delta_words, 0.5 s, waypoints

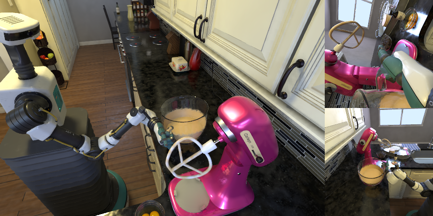R 74 549 500, 92 -26 -31, -20 36 -91, 0, tips 54 100 78, 19 34 60, 4 41 56, -12 49 65, -29 57 78. Camera 730, 0 62 79, 100 0 0

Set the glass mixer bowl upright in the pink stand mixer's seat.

R left 58 up 6 near 90 tipaway 6 cw 15 tipright 1t501500500i504507498m501503497r500500498l499497498
